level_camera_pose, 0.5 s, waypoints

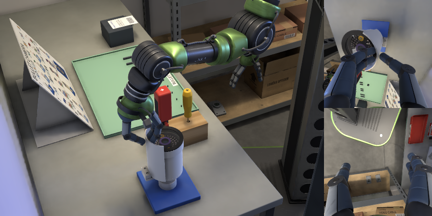R 329 1246 1694, -6 99 -15, -91 -12 -39, 126, tips 0 -75 146, 12 74 147, -12 74 147. L -78 825 886, 16 99 5, -92 17 -34, 8, tips 0 12 144, 12 -13 147, -12 -14 146. Base. Camera 1902, -3 63 77, 100 4 0
R582811673494599485409488461126t500500500i500500500m500500500 L480706472516599505408517466008t500500500i500500500m500500500 B500500500

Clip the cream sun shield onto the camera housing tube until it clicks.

R582812674 L480705472516599505408517466014t500503501i500498500m500499501
